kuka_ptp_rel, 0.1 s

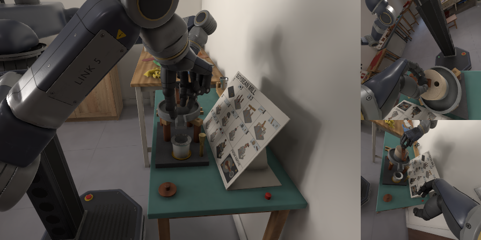R joints 69 87 -48 85 107 -102 -32, 441 -328 1099, 0 0 -100, 55 83 0, 38, tips 15 20 125, 24 73 126, 6 73 125, -10 40 66, -21 39 59. L joints 21 91 -76 62 123 -109 -94, 464 76 1000, 0 -1 -100, 83 56 -1, 23, tips 17 -29 124, 24 -66 125, 5 -66 125, -10 -42 56, -22 -42 51. Torso joints 516. Base. Camera 414 -720 1301, 6 86 -51, 100 -7 -1

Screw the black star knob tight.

R: GRIP(38.4)
L: GRIP(7.8)
L: SET_thumb({thumb_x -1.2, thumb_y 0.1, thumb_z 0.3})
